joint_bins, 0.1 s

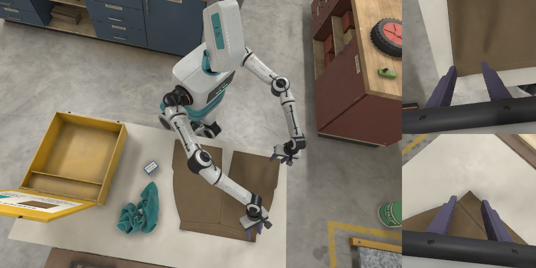R joints 96 27 -122 46 -87 51 -134, 738 -365 52, 46 -18 -87, -37 -93 0, 51. L joints 95 -2 -110 40 109 -81 -17, 602 43 50, 0 0 -100, -83 -55 0, 51. Torso joints 308. Base. Camera 471 -674 1330, -20 37 -90, 74 67 11

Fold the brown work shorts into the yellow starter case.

125 127 129 123 129 127 125 101 126 128 128 129 127 130 129 102 128 128 128 128
